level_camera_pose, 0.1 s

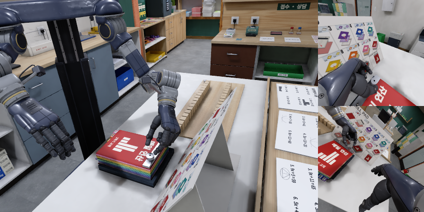R -305 361 473, 0 100 -1, 90 0 -43, 96, tips 15 -12 123, 21 106 124, 4 106 125, -13 107 122, -28 104 102. L -49 449 552, -55 77 -33, -52 0 86, 22, tips 15 -21 124, 15 -73 125, 7 -43 74, -10 -40 65, -22 -39 59. Base. Camera 562, -3 48 87, 100 6 0
R424590368500600499590500457096t500500500i500500500m500500500r500500500l500500500 L488612388445577467448500586022t500500500i500500500m500500500r500500500l500500500 B500500500

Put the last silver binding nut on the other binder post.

L490612393447577465445500583022m499500500
